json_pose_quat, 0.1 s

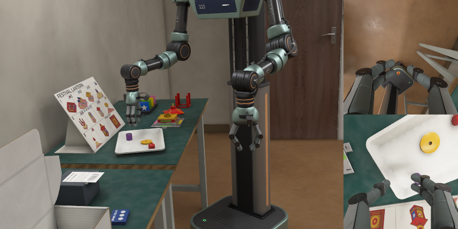R 439 -248 79, 0 0 -100, 89 45 0, 44, tips 0 -31 145, 12 29 146, -12 30 146. L 461 395 94, 1 0 -100, 68 -74 0, 26, tips 0 22 146, 12 -20 146, -12 -20 146. Base. Camera 1536 1177 583, -66 -71 -26, -72 70 -7
{"right": {"position": [0.439, -0.248, 0.079], "rotation": [0.002, -0.523, -0.852, 0.000], "gripper": 0.044, "thumb": [0.000, -0.031, 0.145], "index": [0.012, 0.029, 0.146], "middle": [-0.012, 0.030, 0.146]}, "left": {"position": [0.461, 0.395, 0.094], "rotation": [0.000, 0.931, 0.364, 0.003], "gripper": 0.026, "thumb": [0.000, 0.022, 0.146], "index": [0.012, -0.020, 0.146], "middle": [-0.012, -0.020, 0.146]}, "base": [0.000, 0.000, 0.000]}

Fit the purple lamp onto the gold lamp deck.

{"right": {"position": [0.472, -0.242, 0.076], "rotation": [-0.001, -0.467, -0.884, -0.001], "middle": [-0.012, 0.029, 0.146]}, "left": {"index": [0.012, -0.021, 0.147], "middle": [-0.012, -0.021, 0.147]}}
